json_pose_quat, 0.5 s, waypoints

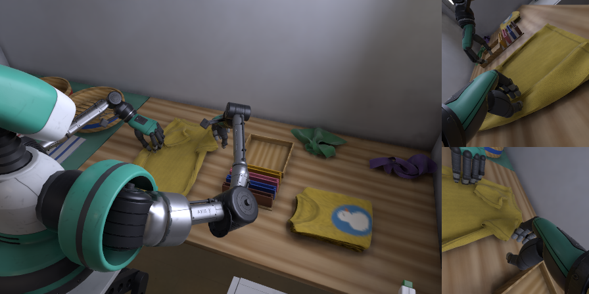R 623 -181 902, 3 2 -100, 72 69 4, 34, tips 15 22 124, 21 71 126, 4 71 125, -12 72 122, -27 74 109. L 550 65 860, 0 -14 -99, -1 99 -14, 11, tips 15 -33 124, 21 -58 126, 4 -61 125, -13 -62 122, -28 -64 109. Base. Camera -257 -536 1680, 71 29 -65, 35 -94 -3
{"right": {"position": [0.623, -0.181, 0.902], "rotation": [0.008, 0.392, 0.920, 0.017], "gripper": 0.034, "thumb": [0.015, 0.022, 0.124], "index": [0.021, 0.071, 0.126], "middle": [0.004, 0.071, 0.125], "ring": [-0.012, 0.072, 0.122], "little": [-0.027, 0.074, 0.109]}, "left": {"position": [0.550, 0.065, 0.860], "rotation": [0.002, -0.004, 0.998, -0.068], "gripper": 0.011, "thumb": [0.015, -0.033, 0.124], "index": [0.021, -0.058, 0.126], "middle": [0.004, -0.061, 0.125], "ring": [-0.013, -0.062, 0.122], "little": [-0.028, -0.064, 0.109]}, "base": [0.000, 0.000, 0.000]}

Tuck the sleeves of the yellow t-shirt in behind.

{"right": {"position": [0.624, -0.181, 0.901], "rotation": [0.009, 0.392, 0.920, 0.016], "thumb": [0.015, 0.023, 0.124], "middle": [0.004, 0.071, 0.124], "little": [-0.027, 0.075, 0.109]}, "left": {"position": [0.550, 0.073, 0.859], "rotation": [0.002, -0.004, 0.998, -0.069], "gripper": 0.000, "thumb": [0.015, -0.041, 0.124], "index": [0.021, -0.047, 0.125], "middle": [0.004, -0.051, 0.126], "ring": [-0.013, -0.050, 0.122], "little": [-0.028, -0.054, 0.109]}, "base": [0.000, 0.000, 0.001]}
